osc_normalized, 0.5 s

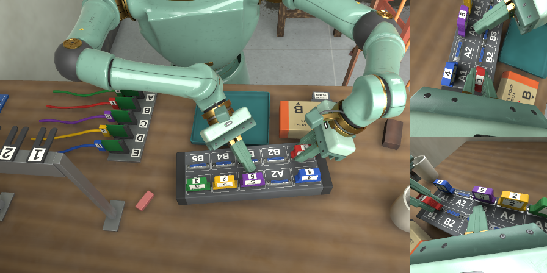R 688 92 57, 71 41 -57, 50 -87 0, 0. L 671 206 68, -1 -52 -85, -100 1 0, 14. Camera 1034 50 724, -55 -7 -83, 4 99 -11

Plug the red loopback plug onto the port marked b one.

[0.000, 0.002, 0.000, 0.000, 0.000, 0.001, 1.00, 0.000, -0.003, -0.103, 0.000, 0.000, 0.001, 1.00]
